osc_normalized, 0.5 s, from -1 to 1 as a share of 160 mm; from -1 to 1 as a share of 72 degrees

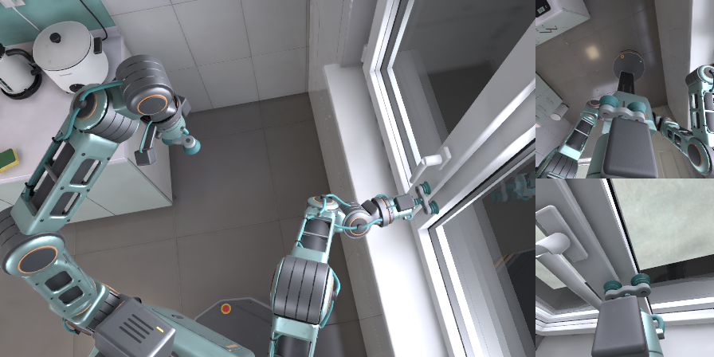R 626 -371 1372, 66 -75 -6, -75 -65 -8, 40. L 443 121 1611, 0 0 -100, 0 -100 0, 40. Camera 232 -224 2301, 28 22 -93, 43 -90 -8

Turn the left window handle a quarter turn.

[0.300, 0.196, 0.005, 0.001, 0.003, -0.026, -1.00, -0.050, -0.076, 0.023, 0.005, -0.005, -0.002, -1.00]
